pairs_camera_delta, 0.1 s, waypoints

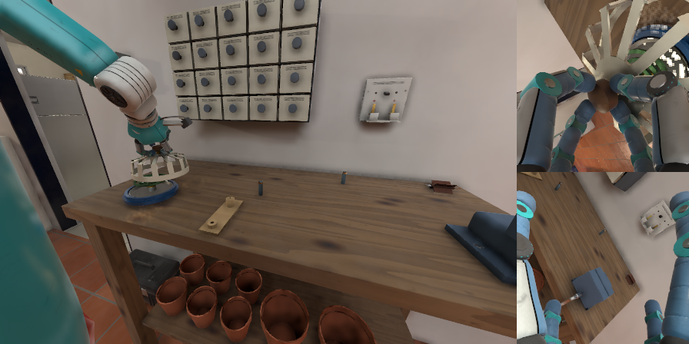R 362 -39 -88, -34 -14 93, 94 -14 32, 126, tips 0 -73 123, 72 0 123, 0 72 123, -72 0 123. L -289 -71 494, -27 39 88, 83 56 0, 22, tips 0 17 121, 18 0 122, 0 -18 122, -17 0 122. Base. Head 44 20. Camera 264, 0 -94 -34

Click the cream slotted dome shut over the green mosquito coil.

R: position x=+0 y=+0 z=+0 | L: position x=-27 y=-3 z=+4 rotation rx=+0.3 ry=-2.9 rz=-1.1 grip=-14 thumb thumb_x=+0 thumb_y=-10 thumb_z=-5 index index_x=-15 index_y=+0 index_z=-8 middle middle_x=+0 middle_y=+17 middle_z=-9 ring ring_x=+16 ring_y=+0 ring_z=-9 | base forward=+0 left=+0 turn_left=+0.0 | head pan=-0.4 tilt=+0.1
